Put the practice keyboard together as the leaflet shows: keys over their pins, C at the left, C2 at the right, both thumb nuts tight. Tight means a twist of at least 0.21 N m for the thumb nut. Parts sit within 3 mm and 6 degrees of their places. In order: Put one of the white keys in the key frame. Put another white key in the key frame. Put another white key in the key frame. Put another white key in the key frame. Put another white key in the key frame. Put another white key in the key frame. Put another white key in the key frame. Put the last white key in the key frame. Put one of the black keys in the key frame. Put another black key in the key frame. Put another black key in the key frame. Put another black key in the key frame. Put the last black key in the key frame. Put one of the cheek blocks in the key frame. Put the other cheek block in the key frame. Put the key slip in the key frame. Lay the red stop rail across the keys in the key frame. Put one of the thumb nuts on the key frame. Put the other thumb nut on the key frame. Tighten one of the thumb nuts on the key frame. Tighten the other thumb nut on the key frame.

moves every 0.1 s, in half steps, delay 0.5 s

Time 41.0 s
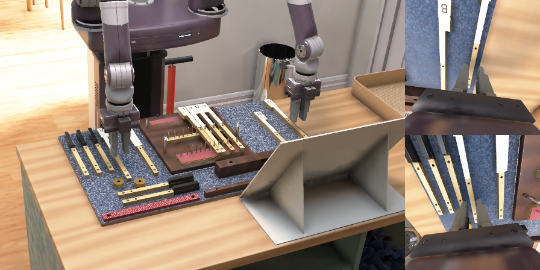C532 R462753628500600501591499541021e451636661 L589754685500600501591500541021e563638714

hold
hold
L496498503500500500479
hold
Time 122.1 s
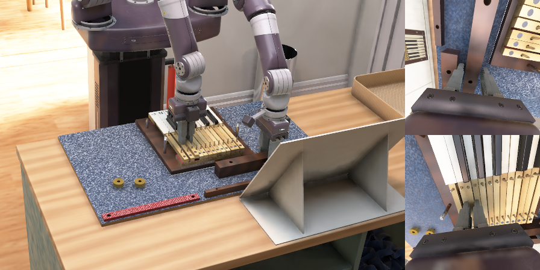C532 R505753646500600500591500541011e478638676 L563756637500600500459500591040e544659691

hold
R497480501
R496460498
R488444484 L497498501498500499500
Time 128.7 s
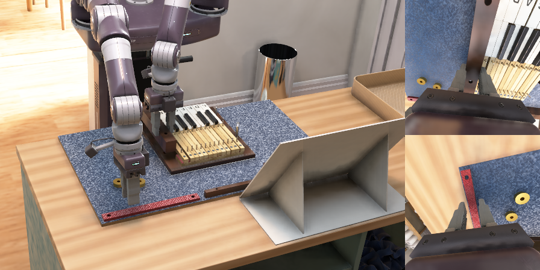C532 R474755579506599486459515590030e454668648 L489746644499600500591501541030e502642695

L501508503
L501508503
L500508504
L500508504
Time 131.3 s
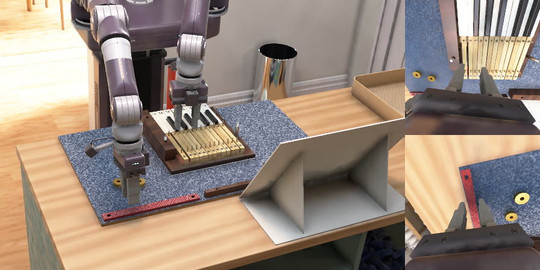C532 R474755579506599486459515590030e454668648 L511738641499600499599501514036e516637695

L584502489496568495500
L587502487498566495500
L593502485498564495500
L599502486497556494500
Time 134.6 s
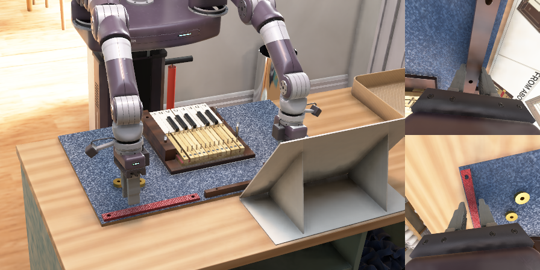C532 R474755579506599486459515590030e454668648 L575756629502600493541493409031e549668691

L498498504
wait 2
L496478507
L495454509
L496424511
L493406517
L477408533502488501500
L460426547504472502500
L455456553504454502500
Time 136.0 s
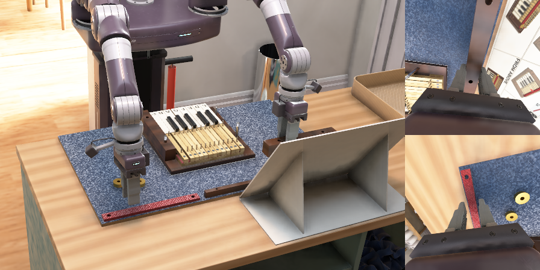C532 R474755579506599486459515590030e454668648 L571736634503600493547492412031e545643696

L463498541502434501500
L463498541503432499500
L463496541504434500500
L462496543504434500500
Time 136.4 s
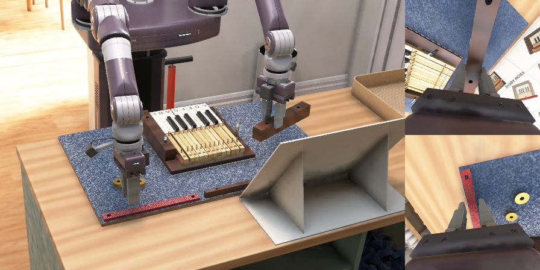C532 R474755579506599486459515590030e454668648 L561733645503600497584495446031e540634700

L460498547503434499500
L454500554504442497500
L450502557504452497500
L461514542503472499500
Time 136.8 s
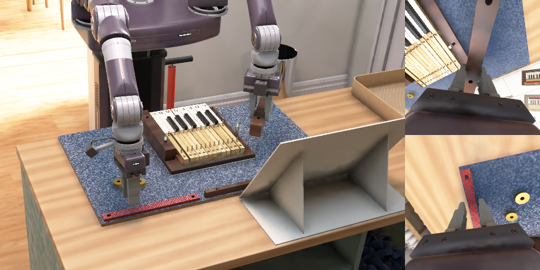C532 R474755579506599486459515590030e454668648 L554733653504600499599496488031e536629704

L478522524
L491516511
hold
hold
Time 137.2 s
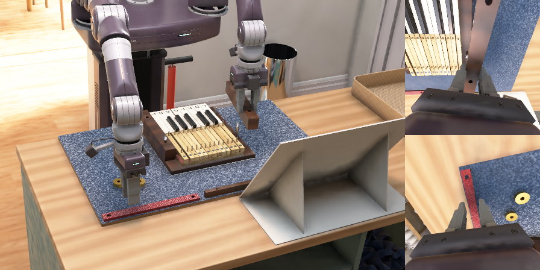C532 R474755579506599486459515590030e454668648 L543733665505600503593494538031e530624708

L500498504
hold
hold
hold
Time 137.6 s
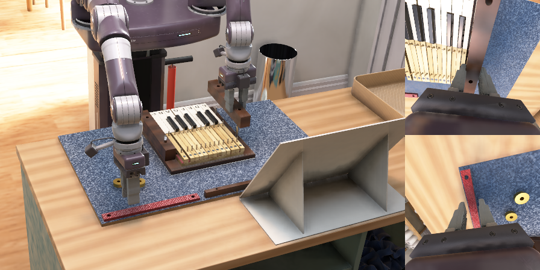C532 R474755579506599486459515590030e454668648 L540737667505600504591494541031e529625708

hold
hold
hold
L499496502500498500500
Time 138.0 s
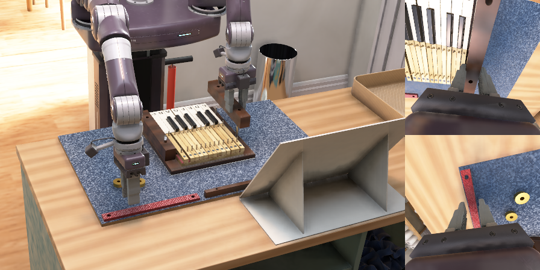C532 R474755579506599486459515590030e454668648 L540737668504600504591494541031e529625708

L499498502
L501502503499498502500
L501508503
L501510503500500500500
L501508503
L499508502
L499508502
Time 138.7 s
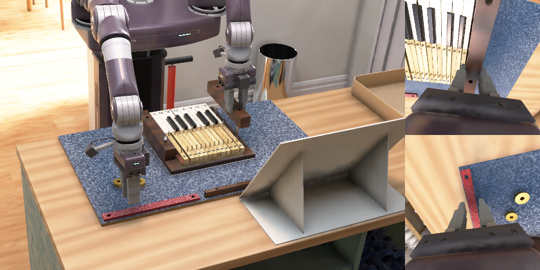C532 R474755579506599486459515590030e454668648 L540737667504600504591495542031e529625707

L501508503
L501508503
L501510503
L501498503
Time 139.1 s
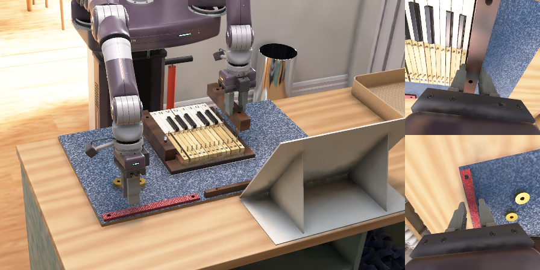C532 R474755579506599486459515590030e454668648 L540740668504600504591495542031e530626706

hold
hold
hold
hold
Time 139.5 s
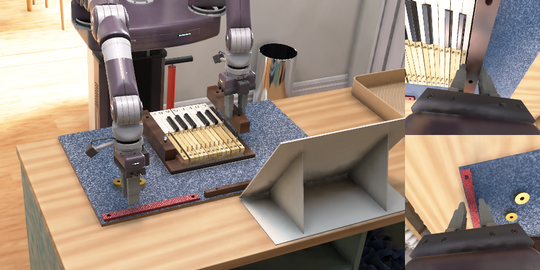C532 R474754579506599486459515590030e454668648 L540741668504600503591495542031e530628706

hold
hold
L500496500
hold
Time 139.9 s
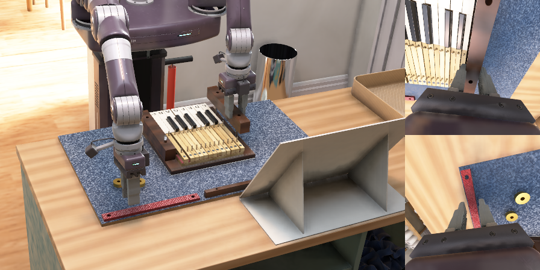C532 R474755579506599486459515590030e454668648 L540741667504600503591495542031e530627706

L499498502
L496498503
L497498505
L499498506
L503498506
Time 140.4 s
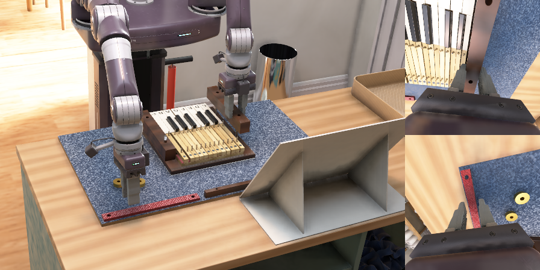C532 R474755579506599486459515590030e454668648 L540741667504600504591495542031e530628706

L504498505
L504498502
L503498499
L501500498
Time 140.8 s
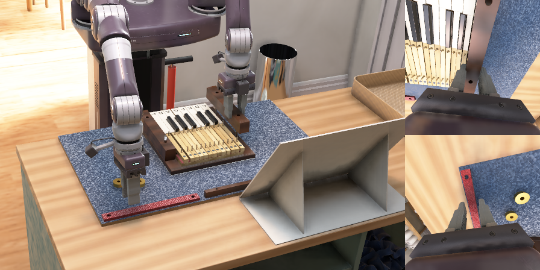C532 R474755579506599486459515590030e454668648 L540741668504600503591495542031e530627706

L498500499
L496500503
L497500505
L499500506
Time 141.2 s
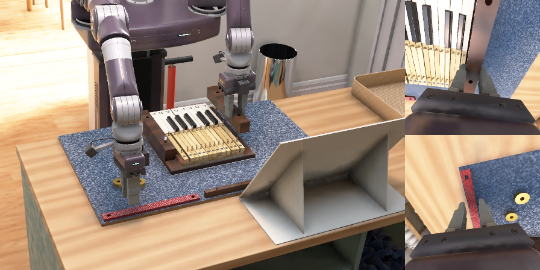C532 R474755579506599486459515590030e454668648 L540741668504600503591495542031e530628706

L502498505
L504498505
L505498503
L504502502
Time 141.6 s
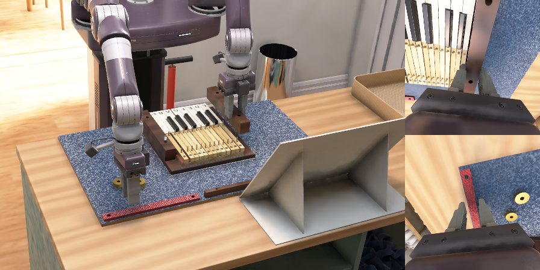C532 R474755579506599486459515590030e454668648 L540741667504600503591495542031e530628705

L504508502
L504510502
L503510504
L503510504
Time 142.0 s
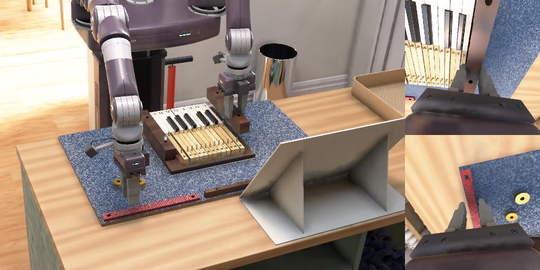C532 R474755579506599486459515590030e454668648 L540742668504600503591495542031e530628706

L502510505
L502510505
L500510504
L501510503
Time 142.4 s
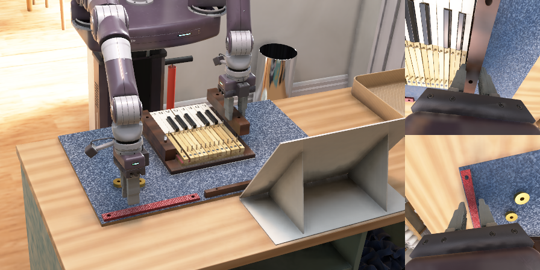C532 R474755579506599486459515590030e454668648 L540744667504600503591495542031e530629705

L501510503
L501510503
L501508503
L501508503
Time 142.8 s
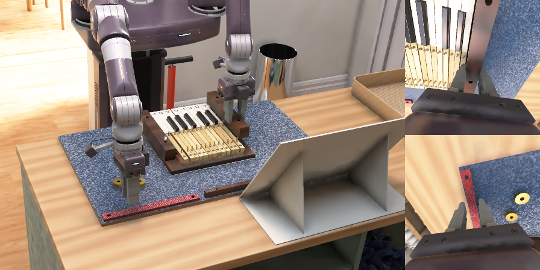C532 R474755579506599486459515590030e454668648 L540746667504600503591495542031e530631703

L501508503
L500510504
L500508504
L501504503
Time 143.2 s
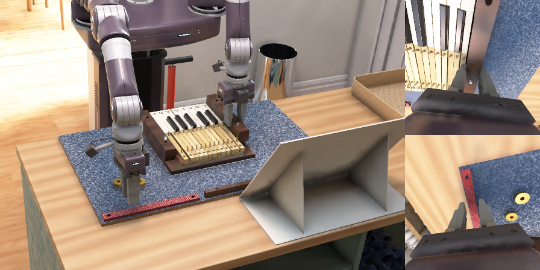C532 R474755579506599486459515590030e454668648 L540749667504600503591495542031e530633702

hold
hold
hold
hold
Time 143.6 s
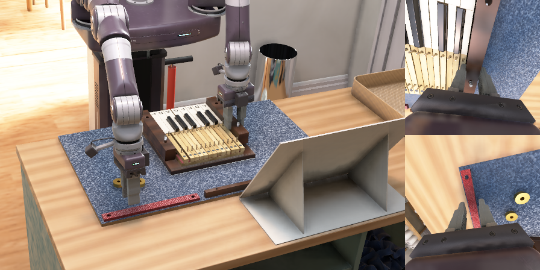C532 R474755579506599486459515590030e454668648 L540751668504600503591495542031e531635701

hold
L502496501
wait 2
L501498503500500500510
L501498503500500500506
hold
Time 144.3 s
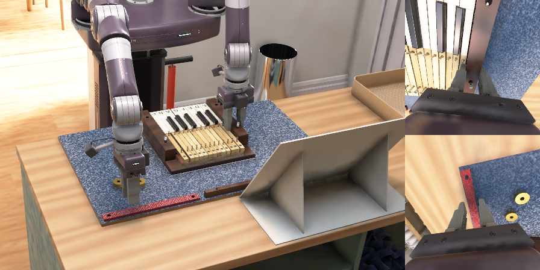C532 R474755579506599486459515590030e454668648 L540752667504600503591495542031e531635701

hold
hold
L499488502
L499470502
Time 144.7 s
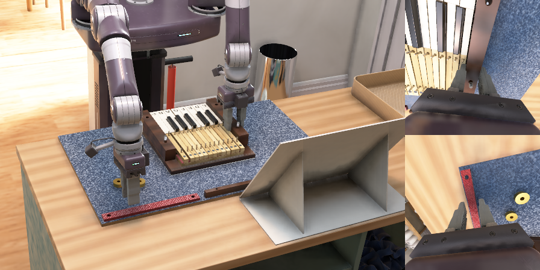C532 R474755579506599486459515590030e454668648 L540752667504600503591495542041e531635701

L499450493
L497434480
L496444461496484498500
L494472440489460496496
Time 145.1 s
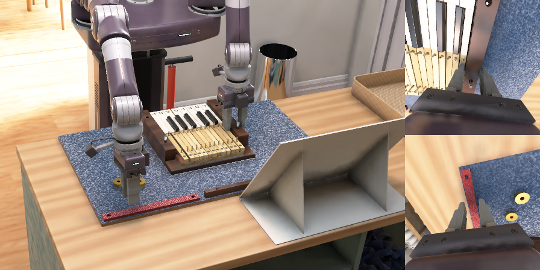C532 R474755579506599486459515590030e454668648 L540751667504600504591495542037e531634702

L495492435481444497500
L495500443479440497500
L496500450478438499500
L496500454477438501495
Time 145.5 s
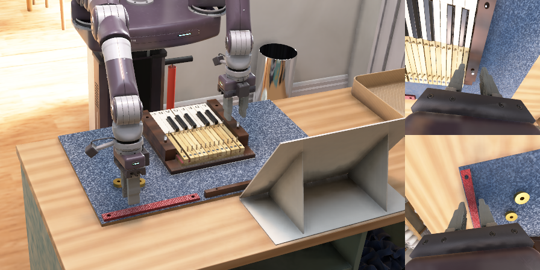C532 R474755579506599486459515590030e454668648 L540739663505600502589495546037e529628705

L496500457476438503500
L496500457477438505500
L496500457476440507500
L497500455475440509495
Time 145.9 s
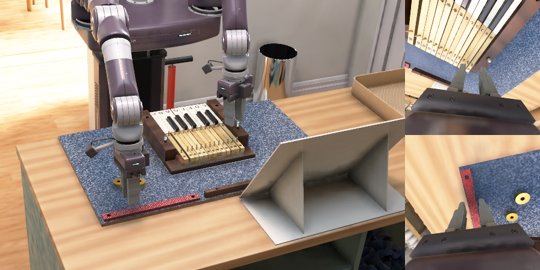C532 R474755579506599486459515590030e454668648 L539738649508599491560502580033e527631702

L497500452474440511500
L496502450473440512500
L497508439474448513500
L498514426478458511500
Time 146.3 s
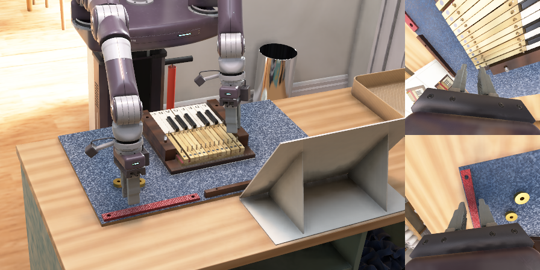C532 R474755579506599486459515590030e454668648 L538739639512597479518519597028e525633700

L501528423486474508500
L507540426494490503500
L511544447
L510536469
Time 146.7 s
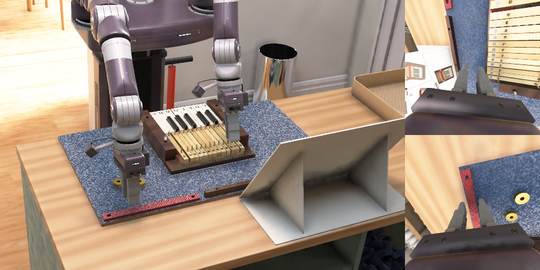C532 R474755579506599486459515590030e454668648 L537740625515593466470537588023e524639698

L509522484496500500500
L506512494
L504506497
hold
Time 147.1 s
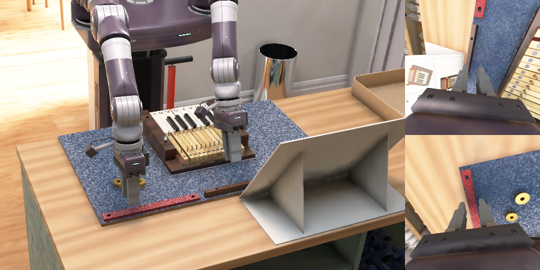C532 R474755578506599486459515590030e454668648 L538747611516592464462539584023e524655690

hold
hold
hold
L504510502502502501500
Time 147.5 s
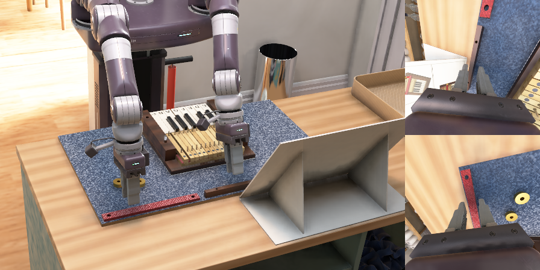C532 R474755579506599486459515590030e454668648 L539751609516591463462540583023e525660688

L505522498504502500500
L506528497
L505526496
L504520497499500502500
L503512499
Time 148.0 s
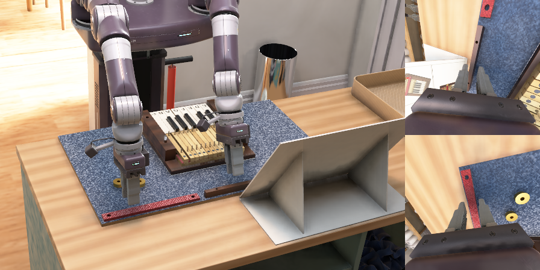C532 R474755579506599486459515590030e454668648 L539751608516591463462540583023e525661688

L501506503
hold
hold
hold
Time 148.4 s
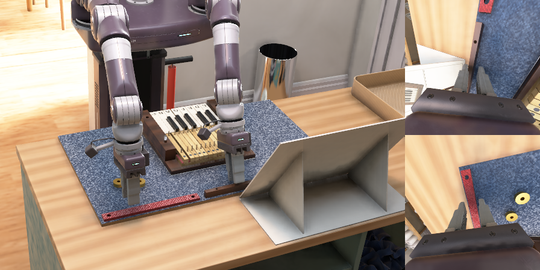C532 R474755579506599486459515590030e454668648 L540758607515592465463538584023e526668686

L500502504500500500477
hold
hold
hold
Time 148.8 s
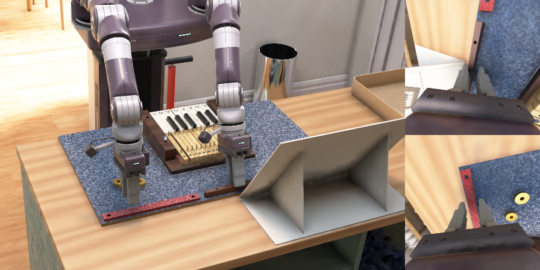C532 R474755579506599486459515590030e454668648 L541759607515592464462539584023e526669686

hold
hold
hold
hold
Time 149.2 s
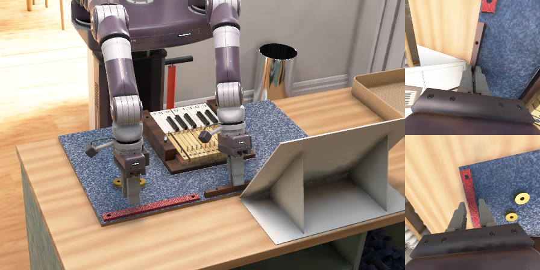C532 R474754579506599486459515590030e454668648 L540757607515592464462540584000e526668686

hold
L501506507
L500500509
L500492509
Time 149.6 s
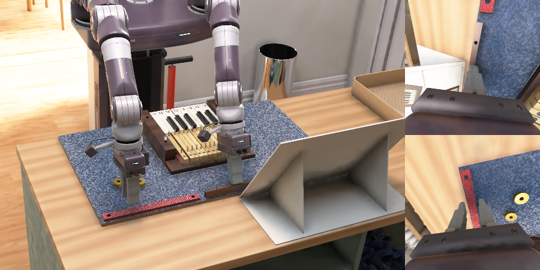C532 R474755579506599486459515590030e454669648 L540758607516592464463539584000e526668686

L500484509502500501515
L501478503505500503500
L501476498511500504515
L503478495513500505500
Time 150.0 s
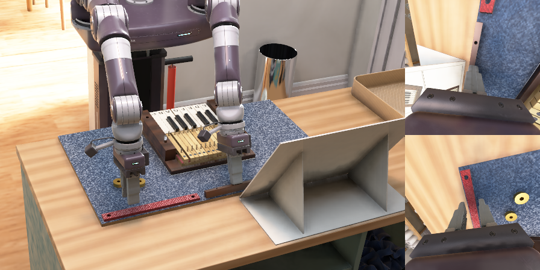C532 R474755579506599486459515590030e454669648 L540758607515592464463539584000e526667687

L505480496511500506500
L503488499507500504500
L501494503
hold
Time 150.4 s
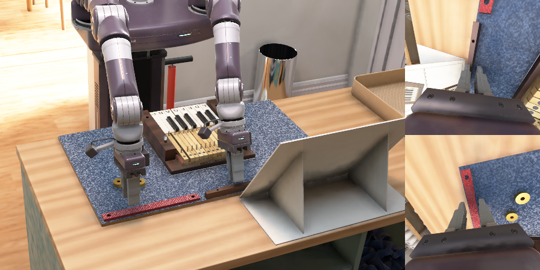C532 R474755579506599486459515590030e454668648 L540755608514593467462536585028e526666686

hold
hold
hold
L501510503502498501500
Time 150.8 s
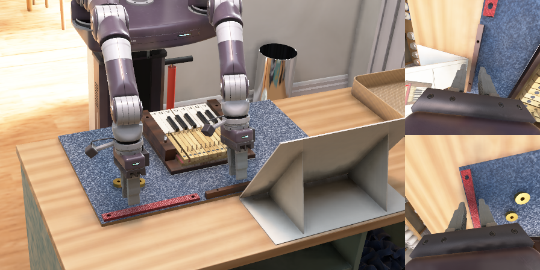C532 R474755579506599486459515590030e454668648 L541752606511596474461528588029e527669685

L501524503504496502500
L503530504
L504526502
L502520501499500502500
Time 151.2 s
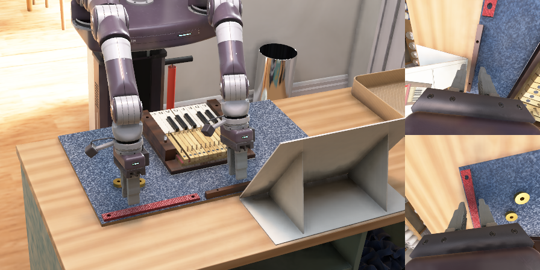C532 R474755579506599486459515590030e454668648 L541752606511596474461528588029e527669685

L502514501
L501506503500500500500
L500500504
hold
